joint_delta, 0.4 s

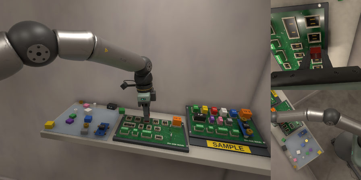R joints 12 61 20 52 -27 64 -123, 758 -70 43, 12 -12 -99, 76 65 1, 27. Torso joints 509. Base. Camera 323 -486 401, 61 70 -37, 77 -63 6

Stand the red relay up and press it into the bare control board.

R498522498493499492499473 T498 B500500500
